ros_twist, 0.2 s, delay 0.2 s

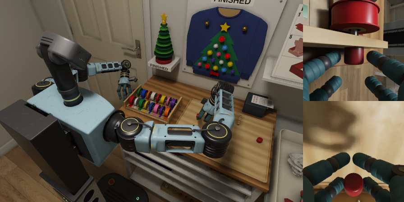R 483 -383 78, -1 30 -96, -100 -4 0, 2, tips 19 -11 129, 19 7 128, -19 18 131, -19 -19 131. L 452 123 39, -68 -40 -62, -67 -2 75, 30, tips 19 23 132, 19 -23 131, -19 -23 131, -19 23 131. Base. Camera -219 -510 802, 63 40 -66, 51 -86 -4

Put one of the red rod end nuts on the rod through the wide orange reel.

right_twist: {linear: {x: -0.021, y: 0.118, z: -0.043}, angular: {x: 0.28, y: 0.00, z: -0.03}}
right_gripper: {position: 0.002}
right_thumb: {thumb_x: 0.000, thumb_y: 0.000, thumb_z: 0.000}
right_index: {index_x: 0.000, index_y: 0.000, index_z: 0.000}
right_middle: {middle_x: 0.000, middle_y: 0.000, middle_z: 0.000}
right_ring: {ring_x: 0.000, ring_y: 0.000, ring_z: 0.000}
left_twist: {linear: {x: 0.000, y: 0.000, z: 0.000}, angular: {x: 0.00, y: 0.00, z: 0.00}}
left_gripper: {position: 0.017}
left_thumb: {thumb_x: 0.000, thumb_y: 0.000, thumb_z: -0.005}
left_index: {index_x: 0.000, index_y: 0.009, index_z: 0.000}
left_middle: {middle_x: 0.000, middle_y: 0.009, middle_z: 0.000}
left_ring: {ring_x: 0.000, ring_y: -0.009, ring_z: 0.000}
cmd_vel: {linear: {x: 0.000, y: 0.000}, angular: {z: 0.00}}
